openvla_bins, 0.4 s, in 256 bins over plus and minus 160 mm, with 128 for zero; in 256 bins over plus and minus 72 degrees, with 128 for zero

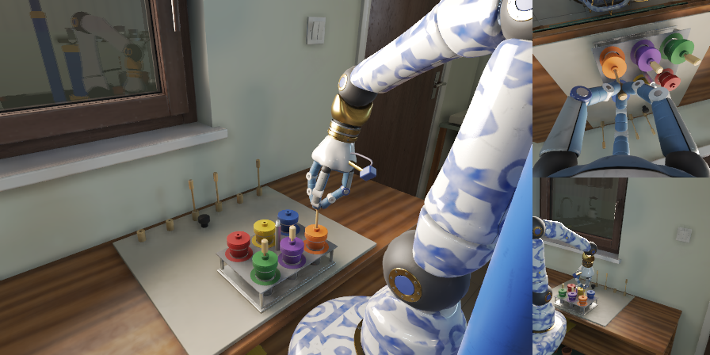R 115 53 706, -23 89 40, -97 -19 -12, 6, tips 0 -10 145, 8 6 145, -12 7 146. Base. Camera 522, 0 -91 -42

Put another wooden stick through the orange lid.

128 152 139 128 128 128 28 128 127 128 128 128 128 127 129 128 128 128 128
